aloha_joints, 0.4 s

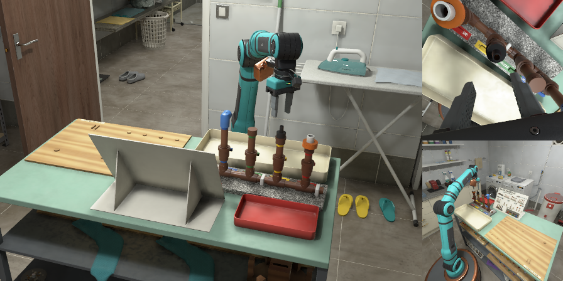R joints -54 12 64 0 104 154, 471 554 1166, 0 0 -100, 98 -18 0, 47. Base. Camera 1664 1472 1811, -61 -65 -46, -73 68 2
[-0.935, 0.205, 1.114, -0.002, 1.821, 2.682, 0.43, 0.000, 0.000, 0.000]

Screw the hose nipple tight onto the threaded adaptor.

[-0.935, 0.064, 1.250, -0.001, 1.827, 2.653, 0.43, 0.000, 0.000, 0.000]
